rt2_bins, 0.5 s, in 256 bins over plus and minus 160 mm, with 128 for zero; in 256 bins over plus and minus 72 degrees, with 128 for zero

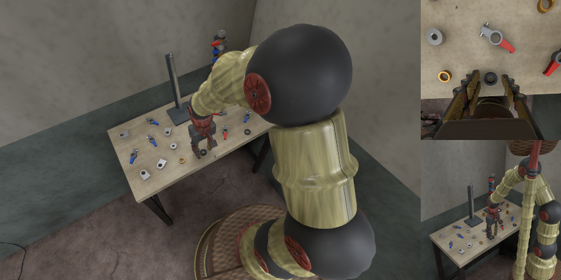R 452 100 747, 0 0 -100, 29 -96 0, 47. Base. Camera 41 175 1501, 51 -13 -85, -25 -97 0

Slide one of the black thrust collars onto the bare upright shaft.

0 127 128 121 128 128 128 165 128 128 128
